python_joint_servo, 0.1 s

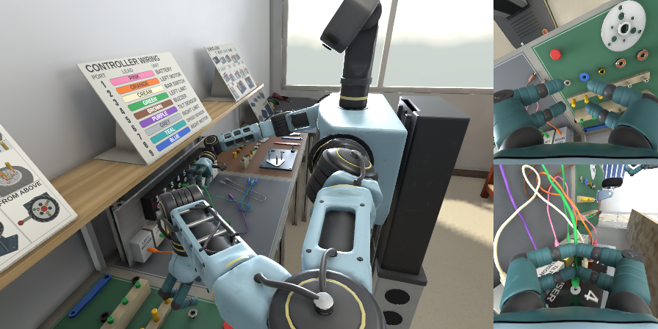R joints 61 39 -76 64 141 -63 -93, 553 -94 147, -1 91 -42, 0 42 91, 0, tips 19 -6 109, 19 6 109, -19 7 109, -19 -8 109. L joints 109 94 -116 135 84 -86 -71, 329 329 172, 0 0 -100, 38 92 0, 26, tips 19 21 109, 19 -21 109, -19 -21 109, -19 21 109. Torso joints 737. Base. Camera 99 666 660, 28 -85 -44, -96 -29 -4
right.servo_j([1.073, 0.688, -1.329, 1.116, 2.462, -1.104, -1.628])
right.gripper.move(0.000)
right.move_thumb(0.019, -0.006, 0.109)
right.move_index(0.019, 0.006, 0.109)
right.move_middle(-0.019, 0.007, 0.109)
right.move_ring(-0.019, -0.008, 0.109)
left.servo_j([1.903, 1.636, -2.018, 2.362, 1.472, -1.499, -1.232])
left.gripper.move(0.026)
left.move_thumb(0.019, 0.021, 0.109)
left.move_index(0.019, -0.021, 0.109)
left.move_middle(-0.019, -0.021, 0.109)
left.move_ring(-0.019, 0.021, 0.109)
torso.move(0.737)
base.move(0.000, 0.000, 0.000)

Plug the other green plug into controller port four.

right.servo_j([1.078, 0.661, -1.326, 1.074, 2.460, -1.117, -1.635])
right.move_thumb(0.019, 0.000, 0.106)
right.move_index(0.019, -0.001, 0.104)
right.move_middle(-0.019, 0.000, 0.104)
right.move_ring(-0.019, -0.001, 0.104)
left.gripper.move(0.027)
left.move_middle(-0.019, -0.020, 0.109)
